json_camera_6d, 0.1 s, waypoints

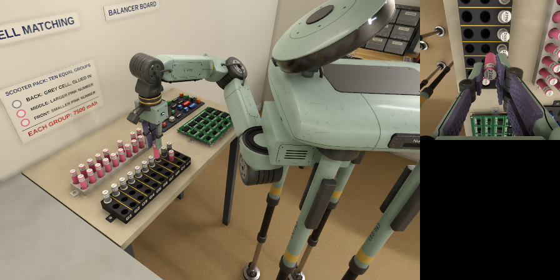R -176 6 850, -4 79 61, -84 -36 42, 16. Base. Camera 668, 4 -80 -60
{"arm": {"position": [-0.176, 0.006, 0.850], "rotation": [-0.546, 0.492, -0.678, -0.837, -0.357, 0.415], "gripper": 0.016}, "base": [0.000, 0.000, 0.000]}

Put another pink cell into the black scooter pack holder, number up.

{"arm": {"position": [-0.170, 0.044, 0.870], "rotation": [-0.548, 0.489, -0.679, -0.836, -0.350, 0.422], "gripper": 0.011}, "base": [0.000, 0.000, 0.000]}
